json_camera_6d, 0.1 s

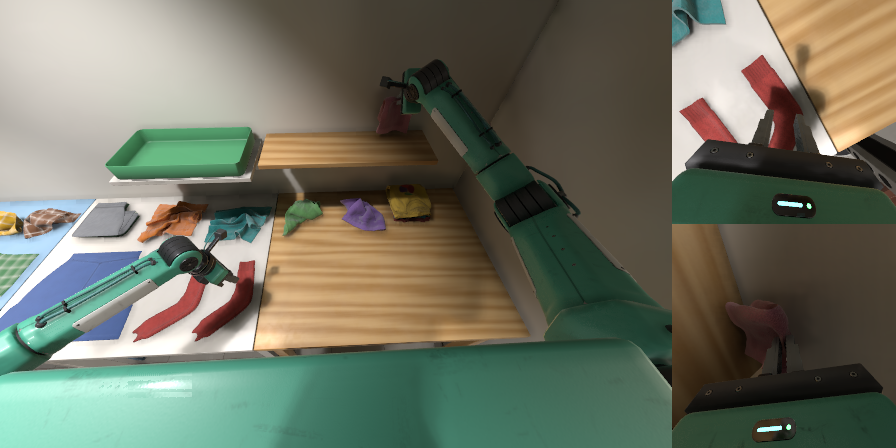R 215 -412 742, -5 -32 95, -3 -95 -32, 8. L -338 167 719, 16 45 88, 79 47 -39, 31. Base. Head -3 52. Camera 792, 0 -62 -79
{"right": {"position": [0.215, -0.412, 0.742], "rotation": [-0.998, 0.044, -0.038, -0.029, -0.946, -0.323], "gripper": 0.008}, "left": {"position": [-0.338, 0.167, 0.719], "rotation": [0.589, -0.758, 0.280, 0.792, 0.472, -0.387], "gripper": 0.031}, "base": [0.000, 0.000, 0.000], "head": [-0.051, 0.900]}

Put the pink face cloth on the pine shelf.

{"right": {"position": [0.214, -0.415, 0.752], "rotation": [-0.999, 0.042, -0.034, -0.027, -0.940, -0.341], "gripper": 0.005}, "left": {"position": [-0.338, 0.167, 0.719], "rotation": [0.589, -0.758, 0.280, 0.792, 0.473, -0.387], "gripper": 0.031}, "base": [0.000, 0.000, 0.000], "head": [-0.051, 0.900]}
